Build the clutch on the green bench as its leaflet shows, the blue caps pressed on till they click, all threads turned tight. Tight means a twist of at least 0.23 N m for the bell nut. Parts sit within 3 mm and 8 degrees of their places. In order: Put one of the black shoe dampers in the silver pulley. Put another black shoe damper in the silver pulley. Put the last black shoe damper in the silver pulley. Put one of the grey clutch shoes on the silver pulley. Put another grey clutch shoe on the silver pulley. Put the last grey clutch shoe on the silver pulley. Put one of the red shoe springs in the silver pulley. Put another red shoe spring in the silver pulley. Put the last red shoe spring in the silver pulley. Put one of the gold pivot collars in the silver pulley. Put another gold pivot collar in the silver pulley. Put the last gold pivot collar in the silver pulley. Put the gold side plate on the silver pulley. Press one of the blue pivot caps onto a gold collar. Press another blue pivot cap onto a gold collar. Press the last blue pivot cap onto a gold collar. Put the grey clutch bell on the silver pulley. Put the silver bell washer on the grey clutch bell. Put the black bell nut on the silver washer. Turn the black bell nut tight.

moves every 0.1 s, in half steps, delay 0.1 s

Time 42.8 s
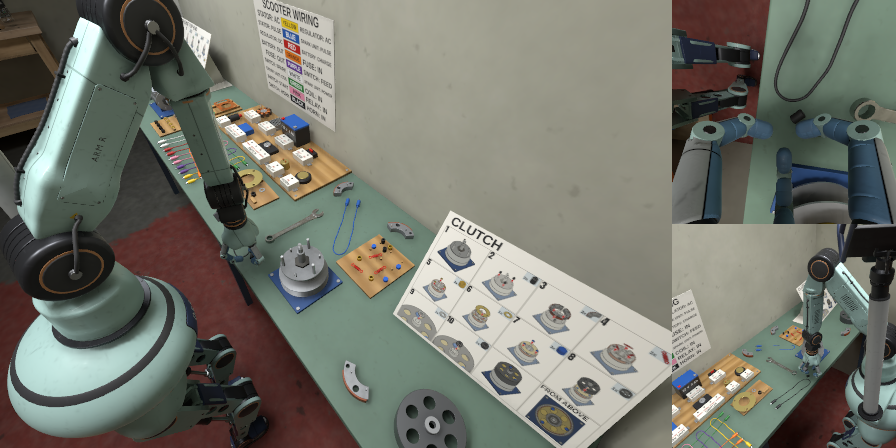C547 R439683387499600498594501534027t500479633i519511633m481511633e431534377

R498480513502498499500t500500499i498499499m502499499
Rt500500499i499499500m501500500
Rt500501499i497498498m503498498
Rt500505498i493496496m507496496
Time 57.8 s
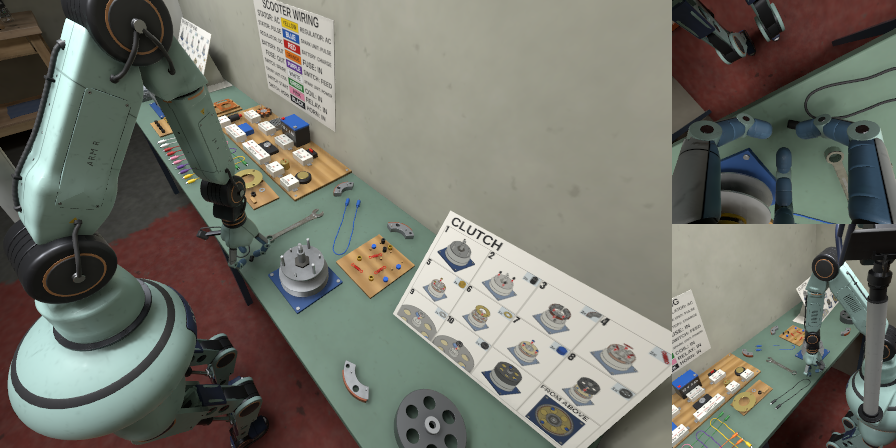C547 R438679386500600500527500596030t500477633i520511632m480511633e430530374

R499496504500472500500
R501496502501478502500
R501498502501484502500
R500500500500492500500
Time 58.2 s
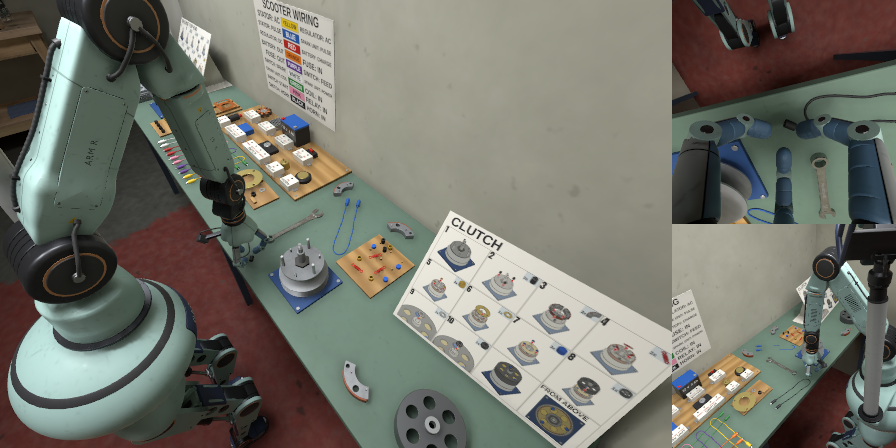C547 R438678386500600500507500600030t500477633i520511632m480511633e429530373

R498500501500496500500
hold
R500500500
hold
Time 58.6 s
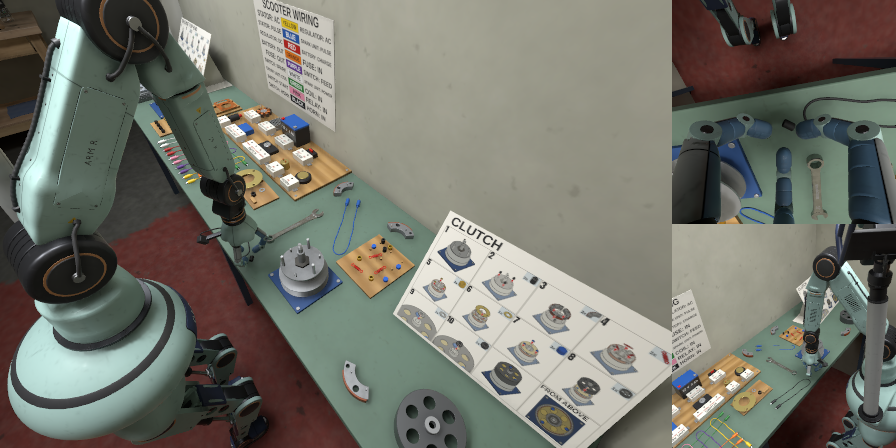C547 R438678387500600500504500600030t500477633i520511632m480511633e429530373

Rt500503501i498499501m502499501
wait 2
Rt500504500i498499501m502499501
hold
Ri498499501m502499501
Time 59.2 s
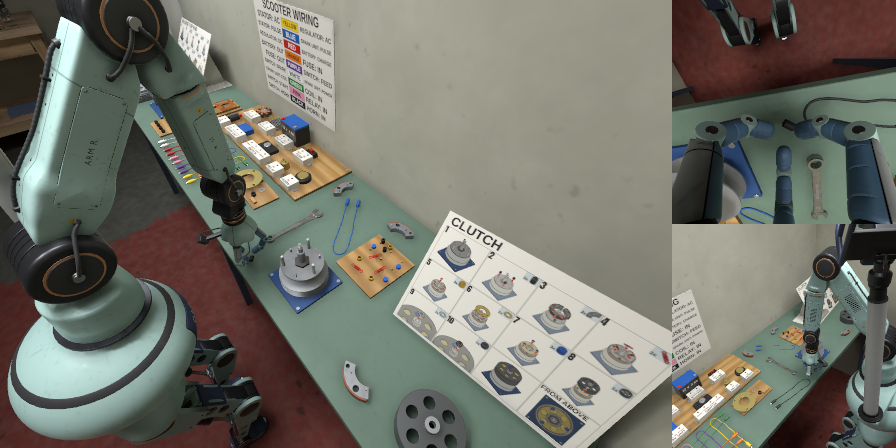C547 R438678387500600500504500600024t500481633i518510634m482510634e429530373

hold
Ri498499501m502499501
hold
hold
Ri498499500m502499500
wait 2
Rt500499501i499499501m501500501
